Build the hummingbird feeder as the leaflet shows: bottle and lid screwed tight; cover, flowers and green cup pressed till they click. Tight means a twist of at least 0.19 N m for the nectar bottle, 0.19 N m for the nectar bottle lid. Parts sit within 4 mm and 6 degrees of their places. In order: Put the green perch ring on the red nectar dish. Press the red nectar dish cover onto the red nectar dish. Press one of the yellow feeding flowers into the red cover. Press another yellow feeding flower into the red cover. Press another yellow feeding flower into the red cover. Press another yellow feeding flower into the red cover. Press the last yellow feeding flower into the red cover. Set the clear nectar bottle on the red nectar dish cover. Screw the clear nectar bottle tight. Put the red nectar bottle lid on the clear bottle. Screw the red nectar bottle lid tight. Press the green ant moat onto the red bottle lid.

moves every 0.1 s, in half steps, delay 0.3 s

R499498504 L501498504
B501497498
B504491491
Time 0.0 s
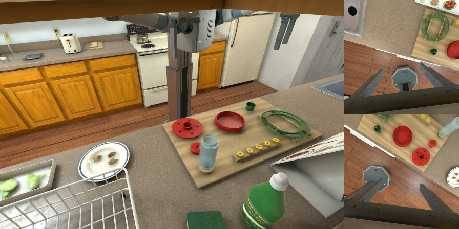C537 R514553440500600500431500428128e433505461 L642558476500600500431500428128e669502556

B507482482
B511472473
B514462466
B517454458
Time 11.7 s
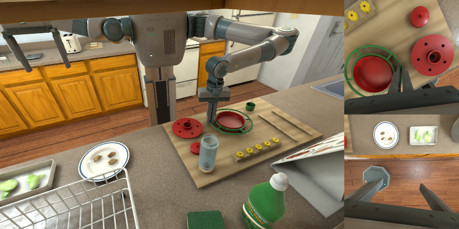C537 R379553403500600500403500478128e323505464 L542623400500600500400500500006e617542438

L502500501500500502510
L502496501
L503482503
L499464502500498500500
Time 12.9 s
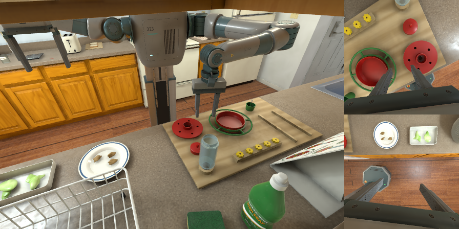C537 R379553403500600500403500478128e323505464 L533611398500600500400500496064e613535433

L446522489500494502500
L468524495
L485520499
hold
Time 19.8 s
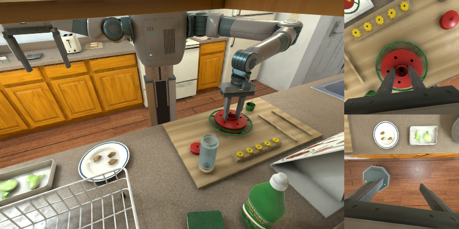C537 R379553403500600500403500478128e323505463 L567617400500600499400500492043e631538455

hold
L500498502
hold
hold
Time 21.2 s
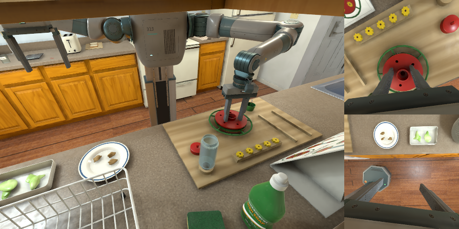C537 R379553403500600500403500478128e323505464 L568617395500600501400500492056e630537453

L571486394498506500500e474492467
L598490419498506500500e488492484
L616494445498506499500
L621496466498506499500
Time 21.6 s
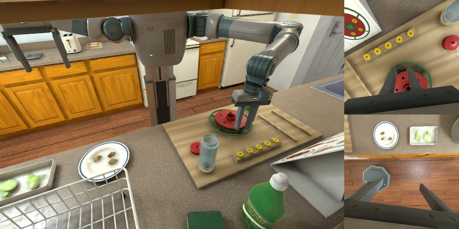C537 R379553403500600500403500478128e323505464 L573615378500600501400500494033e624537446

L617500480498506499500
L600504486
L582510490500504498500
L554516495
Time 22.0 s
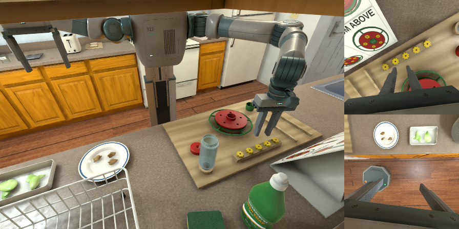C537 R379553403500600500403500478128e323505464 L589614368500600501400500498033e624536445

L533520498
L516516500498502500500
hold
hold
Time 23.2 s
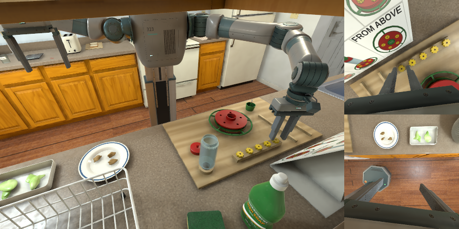C537 R379553403500600500403500478128e323505464 L603618366500600501400500501033e626539448

L500516502
hold
hold
L499500502500500498467
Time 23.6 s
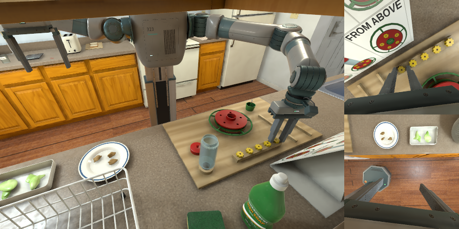C537 R379553403500600500403500478128e323505464 L603621367500600501400500501033e626540448

hold
hold
hold
hold
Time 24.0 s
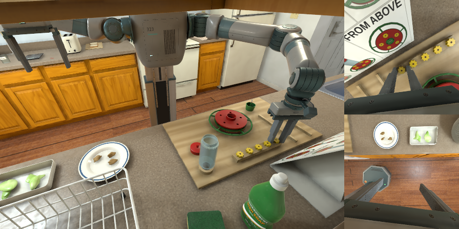C537 R379553403500600500403500478128e323505464 L603622366500600501400500501033e626541448

hold
hold
hold
hold
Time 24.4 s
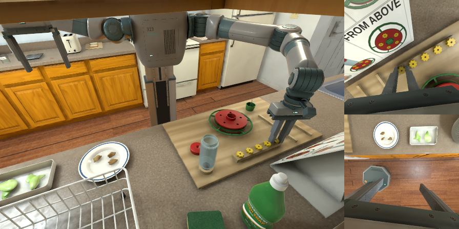C537 R379553403500600500403500478128e323505464 L603622367501600500400501501024e626541447

hold
L501480504499500502500e502486501
L496464507
L473448523
L443446545
L413456566
L392470582
L387480587
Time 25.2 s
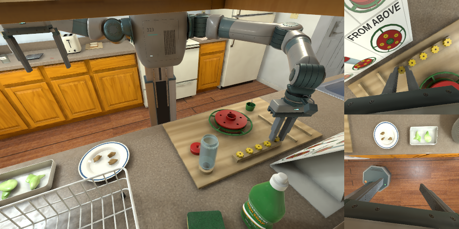C537 R379553403500600500403500478128e323505464 L602618367500600500400500500024e626538448

L393486584e503490503
L405492575
L421496563
L441504547
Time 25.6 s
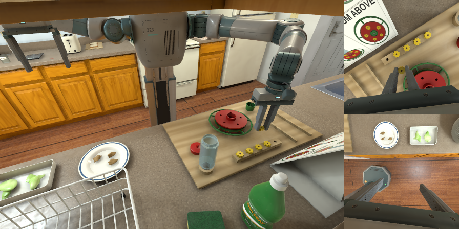C537 R379553403500600500403500478128e323505464 L589613376500600499400500501024e629536452

L461510532
L478510520
hold
hold
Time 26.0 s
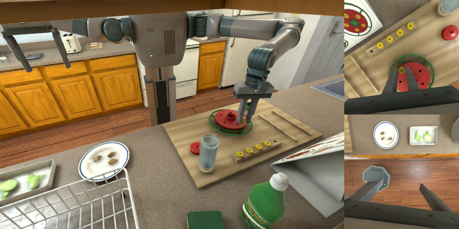C537 R379553403500600500403500478128e323505464 L574612387500600499400500501024e629535452

hold
hold
hold
L500502502
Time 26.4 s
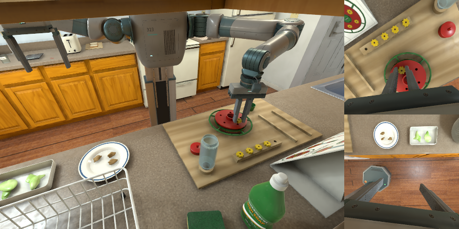C537 R379553403500600500403500478128e323505464 L571613389500600500400500500024e629535451

L500504502
L501510504
L503512503
L503514503
L502514501
L500514502
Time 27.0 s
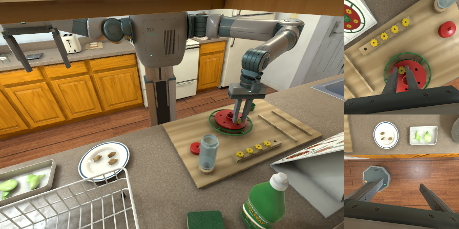C537 R379553403500600500403500478128e323505464 L571614389500600500400500501024e629536451

L500516502
L500516502
L501516504
L501520504
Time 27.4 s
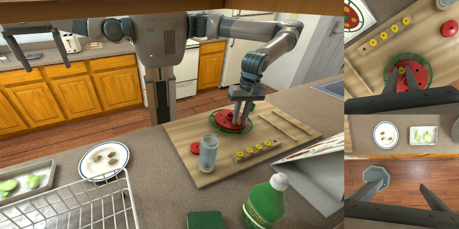C537 R379553403500600500403500478128e323505464 L571616389500600500400500501024e629537451

L501524504
L501528504
L502500501500500500500
hold
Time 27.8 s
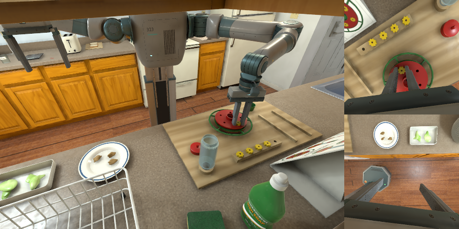C537 R379553403500600500403500478128e323505464 L571617389500600499400500501024e629538451

hold
L500500502
hold
hold
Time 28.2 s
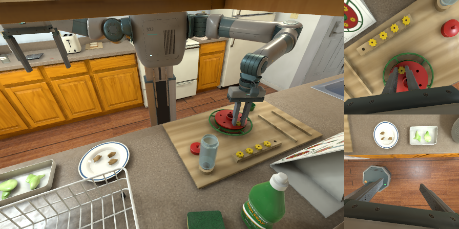C537 R379553403500600500403500478128e323505464 L571617389500600500400500501024e629538451

L500500502500500500510
L501500504502500500509
L501498504
L501492504
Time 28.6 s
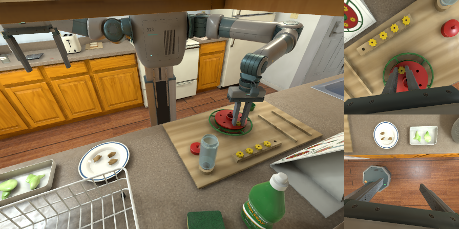C537 R379553403500600500403500478128e323505464 L571617389500600499400500501024e629538451

L502482501
L509472494500506500500
L517468484500512500500
L529476466500524500500
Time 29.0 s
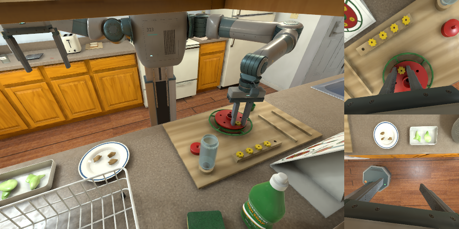C537 R379553403500600500403500478128e323505464 L571617389500600500400500501033e628538451

L540486451500534500500
L551494438500542500500
L556498433500546500500
L557502431500546500500
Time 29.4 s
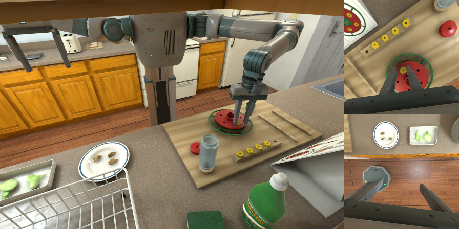C537 R379553403500600500403500478128e323505464 L573613387500600500400500506033e628536451

L556502433498546500500e482498478
L553504438498546500500
L548504443498548500500
L542506451498548500500
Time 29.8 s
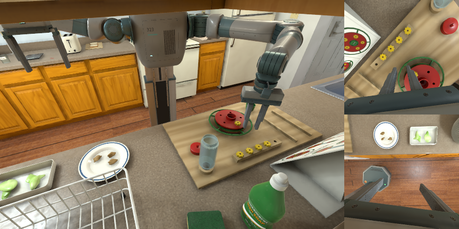C537 R379553403500600500403500478128e323505464 L581613377500600501404500528033e626536448

L537508458498546499500
L531510466498542499500
L522514474498538499500
L515516484500528500500
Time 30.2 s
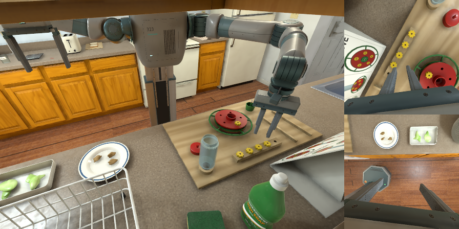C537 R379553403500600500403500478128e323505464 L588614368499600501414499551033e623536444

L509516494
L504510499500508500500
hold
hold
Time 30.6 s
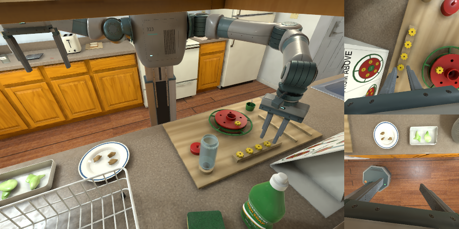C537 R379553403500600500403500478128e323505464 L592616363500600501427499568033e622538442

hold
L500510502498500499500
L500520502
L500526502
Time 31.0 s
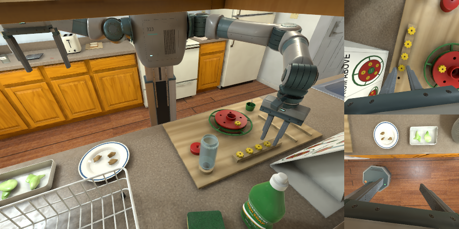C537 R379553403500600500403500478128e323505464 L592617362500600501429499571033e621539442

L500524502
L500516502
hold
hold
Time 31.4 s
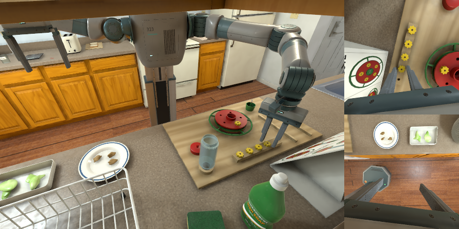C537 R379553403500600500403500478128e323505464 L592620362500600500429500571033e621540442

L500500502500500500467
hold
hold
hold
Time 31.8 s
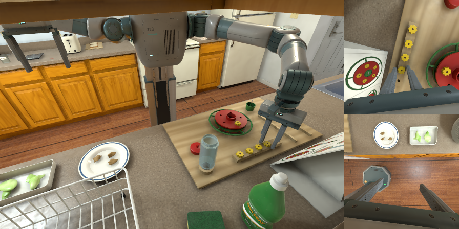C537 R379553403500600500403500478128e323505464 L592622362501600500429500571031e621541442

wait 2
L501482504
L500466508
L496452534e519472520
L489448564e537466542
L483456599499500502500
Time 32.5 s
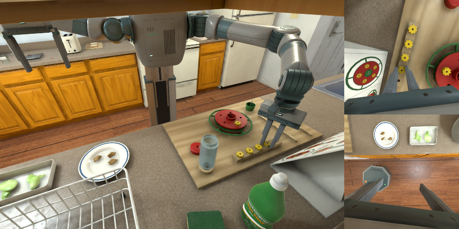C537 R379553403500600500403500478128e323505464 L592621362501600500429500571024e621541442

L477470625
L474480640
L471486645
L463488643e545492575
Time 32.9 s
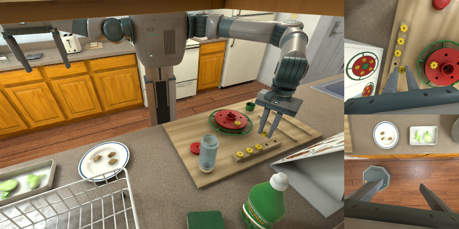C537 R379553403500600500403500477128e323506464 L590614371501600499429501571024e626536447

L453490637
L439494622
L430496603
L430500583
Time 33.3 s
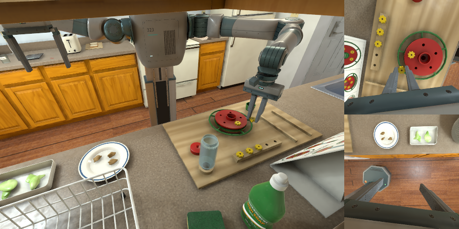C537 R379553403500600500403500478128e323505464 L585612393500600498429501571024e635535461

L436502565
L451508545
L466512529
L481512517
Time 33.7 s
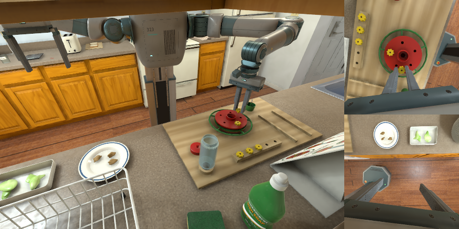C537 R379553403500600500403500478128e323505464 L575611408500600499429501570024e637535466

hold
hold
hold
hold
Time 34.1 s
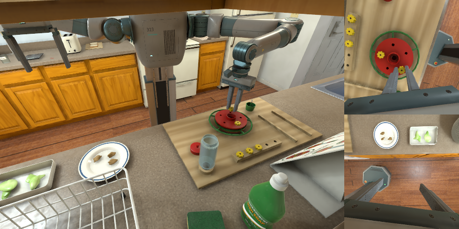C537 R379553403500600500403500478128e323505464 L570613412500600499429500571024e637536465

hold
L500500502
L500502502
L502506501502500500500
L502510501
L502514501
L500514502
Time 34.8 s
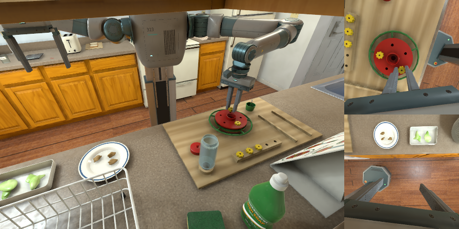C537 R379553403500600500403500478128e323505464 L569614412500600500429500571024e637537464

L500514502
L501514504
L501516504
L501516504
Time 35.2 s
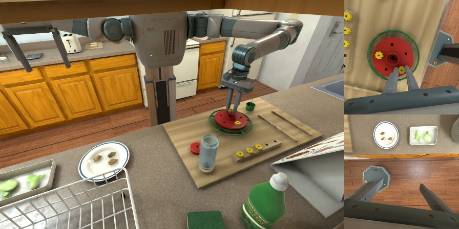C537 R379553403500600500403500478128e323505464 L570616412500600501429499571024e636538464

L501520504
L501524504
L501528504e500508498
L502500501500500500500e497500497
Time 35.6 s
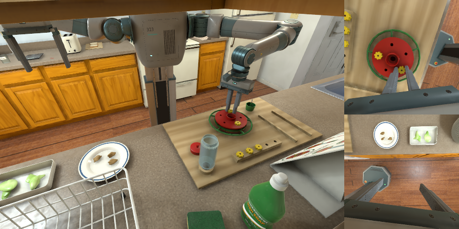C537 R379553403500600500403500478128e323505464 L570617412500600500429500571024e636538464

hold
hold
hold
hold
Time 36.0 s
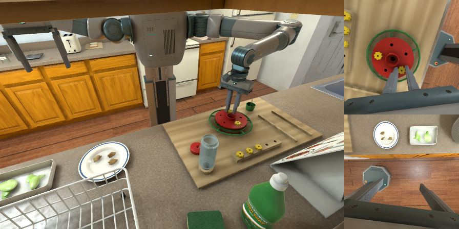C537 R379553403500600500403500478128e323505463 L569617412500600500429500571024e636538464

hold
L501500504500500500510
L501496504500500500509
L501482504
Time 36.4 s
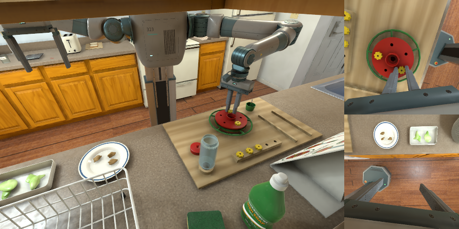C537 R379553403500600500403500478128e323505464 L570617412500600500429500571024e636539464

L504466499
L516454473
L534454444
L551464412
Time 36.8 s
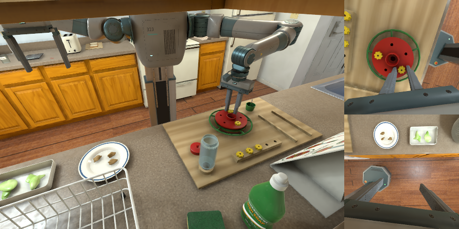C537 R379553403500600500403500478128e323505464 L570617412500600500429500571033e636538464

L562480390
L560492376
L554500367498502500500e465500443
L536508361e451502424
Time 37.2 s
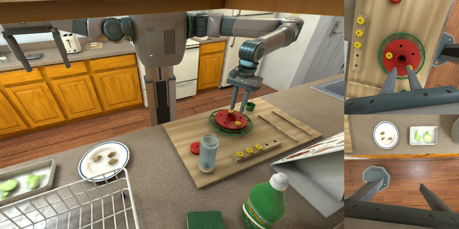C537 R379553403500600500403500478128e323505464 L575610404500600500429500571033e636536463

L519512359e440504414
L506516365e430506406
L496518375
L493520395
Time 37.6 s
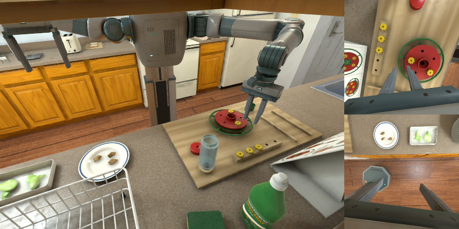C537 R379553403500600500403500478128e323505464 L582610383499600501430499571033e631535455

L494522415
L494524442
L498526466
hold
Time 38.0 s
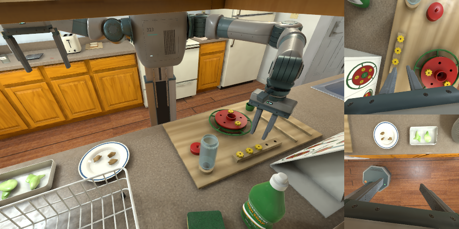C537 R379553403500600500403500478128e323505464 L582613364499600501430499571033e621537442

L501510496
hold
hold
L500500502
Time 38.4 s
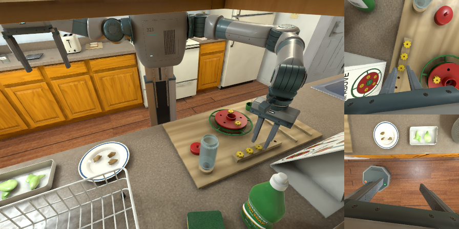C537 R379553403500600500403500478128e323505464 L582617358500600500430500571033e616539436

hold
L500502502
L500510502
L502520501
L503524503
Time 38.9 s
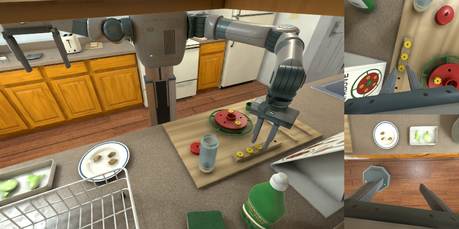C537 R379553403500600500403500478128e323505464 L582617358500600500430500571033e616539436

L503524503500498500500
L500516502
L500508502
hold
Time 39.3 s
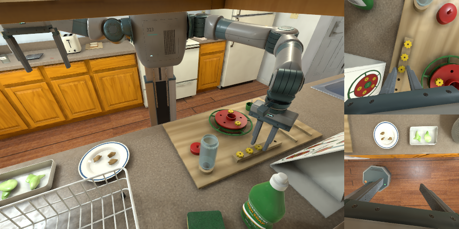C537 R379553403500600500403500478128e323505464 L582620358500600500430500571033e615541436

L501500504500500500467
hold
hold
hold
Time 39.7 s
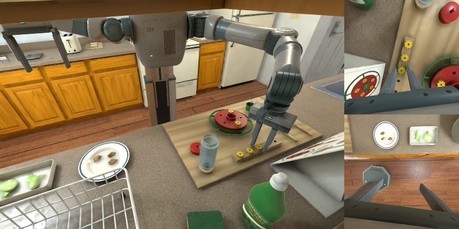C537 R379553403500600500403500478128e323505464 L582622358500600500429500571033e615542436

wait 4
L503498503
hold
hold
L503484503
L499468506
L486454526
L469448549e521468520
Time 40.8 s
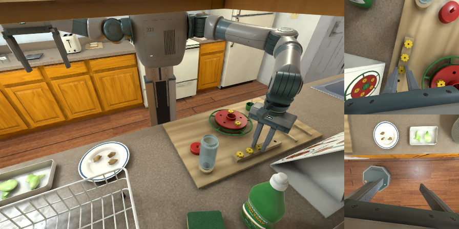C537 R379553403500600500403500478128e323505464 L582622358500600500429500571024e615542436

L449456576
L437468598
L428480610
L427486613
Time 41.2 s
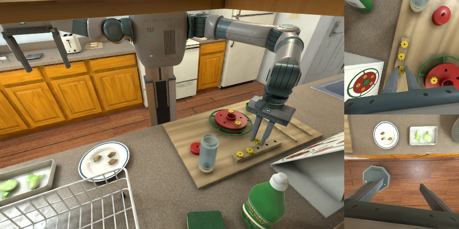C537 R379553403500600500403500478128e323505464 L579615362500600499429501571024e617539437

L429490608
L435492598
L443494586e506496507
L452498571
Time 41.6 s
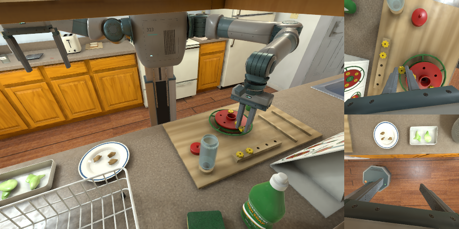C537 R379553403500600500403500478128e323505464 L568612377501600499429501571024e622537443

L465504552
L479508534
L491510521
L497506511
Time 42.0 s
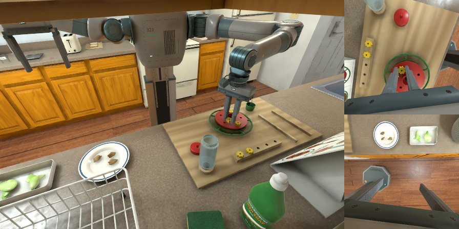C537 R379553403500600500403500478128e323505464 L559611390500600500429501571024e624536445

hold
hold
hold
L500500502
